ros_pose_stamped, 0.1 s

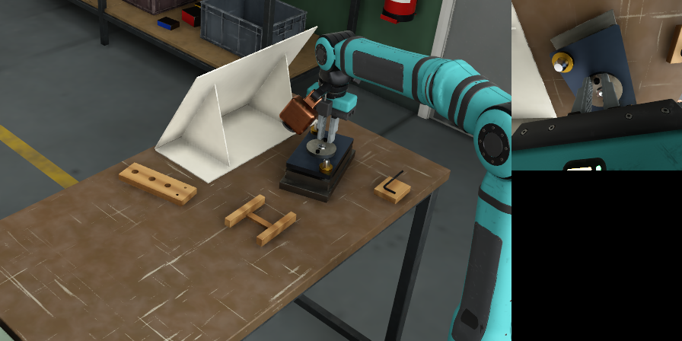R 591 -303 910, 0 0 -100, -100 -3 0, 16. Camera -39 1036 1831, 43 -70 -58, -83 -56 6
pose: {position: {x: 0.5908, y: -0.3026, z: 0.9101}, orientation: {x: -0.718, y: 0.696, z: -0.002, w: 0.000}}
gripper: {position: 0.0163}

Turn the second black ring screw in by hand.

pose: {position: {x: 0.5907, y: -0.3032, z: 0.9092}, orientation: {x: -0.862, y: 0.508, z: 0.001, w: 0.000}}
